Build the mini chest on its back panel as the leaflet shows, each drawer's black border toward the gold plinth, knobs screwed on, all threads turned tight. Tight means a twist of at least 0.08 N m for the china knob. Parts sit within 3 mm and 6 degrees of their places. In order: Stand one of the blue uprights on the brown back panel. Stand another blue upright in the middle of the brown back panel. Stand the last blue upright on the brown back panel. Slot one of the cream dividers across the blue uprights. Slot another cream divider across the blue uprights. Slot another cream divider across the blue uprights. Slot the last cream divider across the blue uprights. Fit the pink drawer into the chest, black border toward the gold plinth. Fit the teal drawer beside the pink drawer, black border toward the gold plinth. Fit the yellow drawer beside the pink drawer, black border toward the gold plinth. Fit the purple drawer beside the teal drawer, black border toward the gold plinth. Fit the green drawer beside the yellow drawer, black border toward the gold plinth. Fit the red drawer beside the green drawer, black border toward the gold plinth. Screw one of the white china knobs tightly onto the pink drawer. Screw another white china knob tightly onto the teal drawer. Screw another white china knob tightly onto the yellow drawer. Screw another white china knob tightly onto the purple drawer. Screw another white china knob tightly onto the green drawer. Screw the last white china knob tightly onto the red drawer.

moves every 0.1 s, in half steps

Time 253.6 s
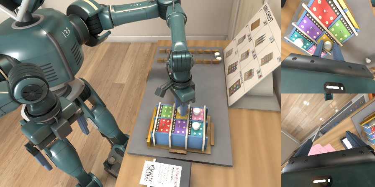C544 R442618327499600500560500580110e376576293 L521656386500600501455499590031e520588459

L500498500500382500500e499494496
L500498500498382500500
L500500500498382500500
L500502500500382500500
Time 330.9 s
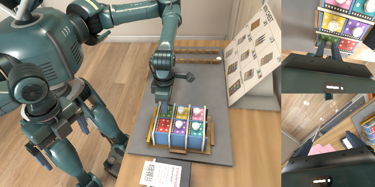C544 R442618327499600500560500580110e376575293 L508656389499600501465500406023e520590462

L500500502500618500500
L500500502500618500500
L500502500500618500500
L500500500500618500500e498496498
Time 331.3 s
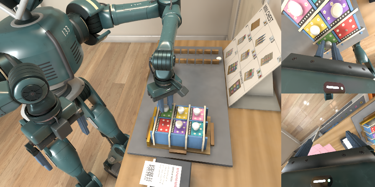C544 R442618327499600500560500580110e376575293 L508656389500600500405500468023e520590462

L500500500500618498500
L500500500500618498500
L500500502500618500500
L500500502502618500500e500496498
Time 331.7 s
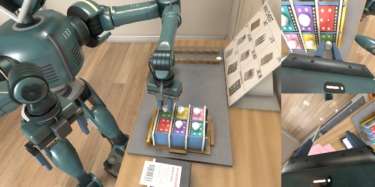C544 R442618327499600500560500580110e376576293 L508656389500600500416500554023e520590462

L500500500502618500500
L500500500502618500500
L500500500500618500500
L500500500500618500500e500496500
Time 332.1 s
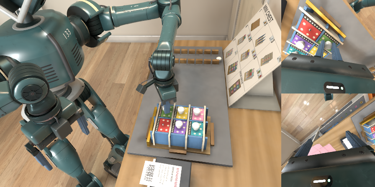C544 R442618327499600500560500580110e376576293 L508656389500600500478500598023e520590462

L500500500500618500500
L500500500500618498500
L500502502500618498500
L500500502502618500500e500498498
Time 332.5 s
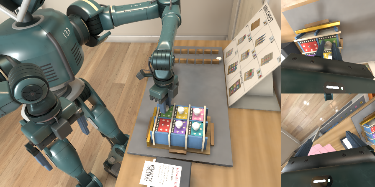C544 R442618327499600500560500580110e376576293 L508656389500600499570500571023e520590462

L500500500502618500500
L500500500500610498510
L500500500500570500508
hold
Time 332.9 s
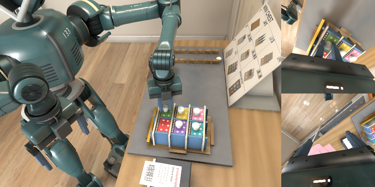C544 R442618327499600500560500580110e376576293 L508656389500600499600500509023e520590462

hold
hold
L500500500500500498500
hold
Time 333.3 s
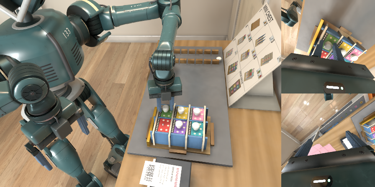C544 R442618327499600500560500580110e376576293 L508656389500600500600500504031e520590462

L500500500500500500500
L500500500500492500500
L500500500500450500500
L500500500500406500500e500492500
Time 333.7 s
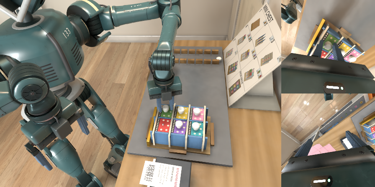C544 R442618327499600500560500580110e376576293 L508656389500600500598500520031e520591462

L500500500500386502500
L500500500500382502500
L500502502500382500500
L500500500500382500500
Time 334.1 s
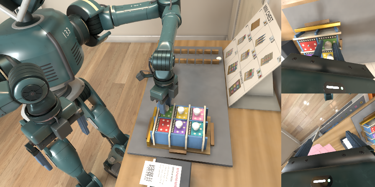C544 R442618327499600500560500580110e376576293 L508656389500600500548500588031e520590462

L500500500500382500500e500496500
L500500500500382500500
L500500500500382500500
L500500500500382500500
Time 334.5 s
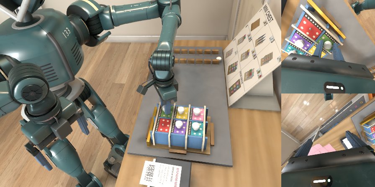C544 R442618327499600500560500580110e376576293 L508656389500600501462500592031e520590462

L500500500500382500500e500494500
L500500500500382500500
L500500500500382500500
L500500500498382500500
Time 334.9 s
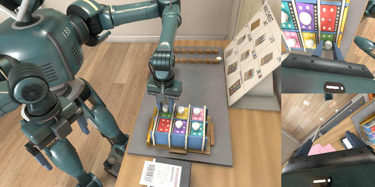C544 R442618327499600500560500580110e376576293 L508656389500600501404500529031e520589461

L500500500498382500500
L500500500500382500500e500496500
L500500500500382500500
L500500500500382500500
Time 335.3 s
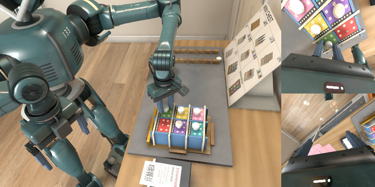C544 R442618327499600500560500580110e376576293 L508656389500600500417500444031e520589462

L500500500500382502500e500498500
L500500500500382502500
L500500500500382500500
L500500500500382500500e500498500
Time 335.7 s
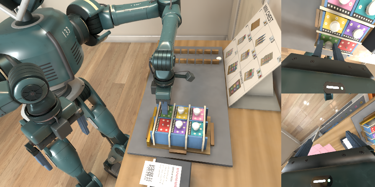C544 R442618327499600500560500580110e376576293 L508656389499600500492500400031e520589462

L500500500500382500500
L500500500500390500485
L500500500500432500500
L500500500500476500500
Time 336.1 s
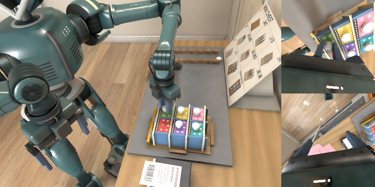C544 R442618327499600500560500580110e376575293 L508656389500600500559500419027e520589462

hold
hold
hold
L500500500500550500490
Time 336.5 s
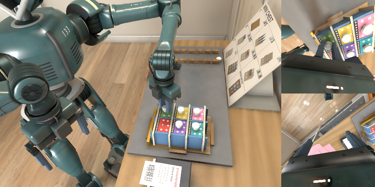C544 R442618327499600500560500580110e376575293 L508656389500600500562500422024e520589462

L500500500500600500500
L500500500500616500500
L500500502500616500500
L500500502500618500500e500496498
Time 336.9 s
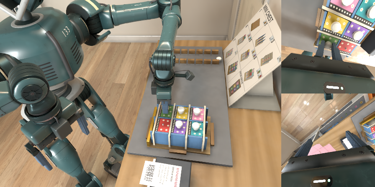C544 R442618327499600500560500580110e376575293 L508656389499600500476500403023e520590462

L500500500502618498500
L500500500502618498500
L500502500500618500500
L500500502500618500500e500500502
